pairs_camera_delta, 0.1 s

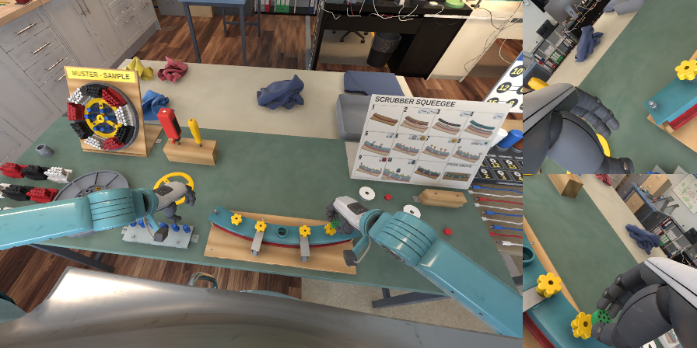R 202 132 581, 0 54 84, -25 -81 53, 15, tips 15 31 124, 24 61 125, 6 62 125. L -218 100 605, 0 57 82, -37 76 -53, 38, tips 15 -20 124, 23 -73 125, 7 -73 125. Base. Camera 682, 0 -58 -82

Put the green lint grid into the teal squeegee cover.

R: position x=-53 y=+1 z=+1 rotation rx=+0.0 ry=-5.7 rz=-7.6 grip=-15 thumb thumb_x=+3 thumb_y=+24 thumb_z=-9 index index_x=-2 index_y=-9 index_z=-3 middle middle_x=-1 middle_y=-13 middle_z=-6 | L: position x=-27 y=-2 z=+4 rotation rx=+0.0 ry=-2.0 rz=-2.7 thumb thumb_x=+0 thumb_y=+0 thumb_z=+0 index index_x=+0 index_y=+0 index_z=+0 middle middle_x=+0 middle_y=+0 middle_z=+0 | base forward=+0 left=+0 turn_left=+0.0
